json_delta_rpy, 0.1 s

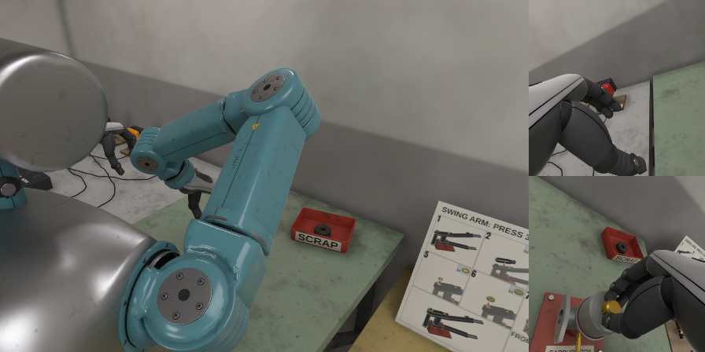R 460 -71 975, 0 0 -100, 65 -76 0, 15, tips 12 31 124, 23 59 125, 4 63 126. L 555 200 1042, 22 -24 -95, -97 -13 -19, 70, tips 16 -4 124, 22 -89 125, 4 -89 125. Base. Camera -172 -392 1460, 84 26 -47, 30 -95 1

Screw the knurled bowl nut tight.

{"right": {"rotation": {"roll": 0.0, "pitch": 0.0, "yaw": -4.0}, "grip": 0.00, "thumb": {"thumb_x": 1.2, "thumb_y": 0.0, "thumb_z": -0.8}}}
